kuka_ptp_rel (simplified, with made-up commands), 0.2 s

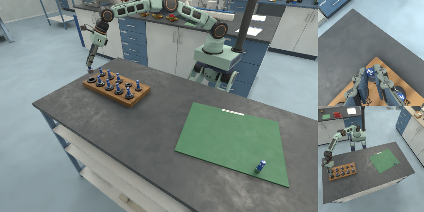R joints 40 61 27 39 -24 51 0, 743 -418 156, 48 -22 -85, -41 -91 0, 15. Torso joints 335. Base. Camera 1169 498 617, -57 -50 -65, -66 75 -1

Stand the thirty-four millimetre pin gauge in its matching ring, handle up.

PTP_REL {A1 -0.08, A2 2.39, A3 -0.38, A4 -1.17, A5 0.07, A6 -1.31, A7 -0.65}
GRIP(0.3)
